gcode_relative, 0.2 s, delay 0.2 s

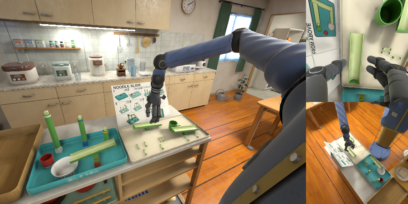R 698 -379 102, 5 12 -99, -94 34 -1, 56, tips 0 -40 177, 15 38 178, -15 39 178. Base. Camera 173 190 595, 60 -67 -44, -73 -69 5

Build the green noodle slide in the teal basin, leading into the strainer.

G91 G1 X0.1 Y-0.4 Z-3.1 A0.0 B0.0 C0.0 S55.7
